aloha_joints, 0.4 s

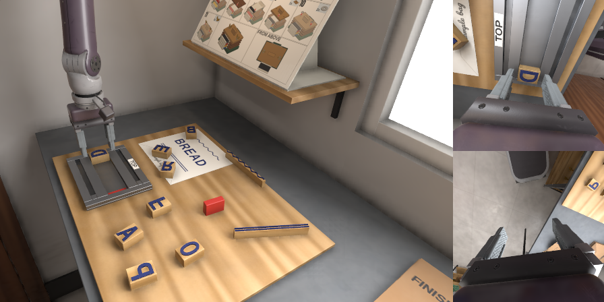R joints -25 26 14 121 0 19 25, 345 -51 287, 0 0 -100, 0 100 0, 94. L joints 100 66 20 103 0 -9 48, 6 483 59, 0 0 -100, -53 -85 0, 59. Torso joints 890. Base. Camera 569 -29 514, -31 78 -54, 91 40 6
[1.752, 1.144, 0.356, 1.799, 0.004, -0.156, 0.829, 0.62, -0.444, 0.449, 0.251, 2.118, 0.000, 0.324, 0.444, 1.00, 0.890, 0.000, 0.000, 0.000]

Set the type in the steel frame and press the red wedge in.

[1.496, 1.046, 0.469, 1.973, 0.007, -0.344, 1.140, 0.62, -0.444, 0.449, 0.251, 2.118, 0.001, 0.325, 0.444, 1.00, 0.890, 0.000, 0.000, -0.001]
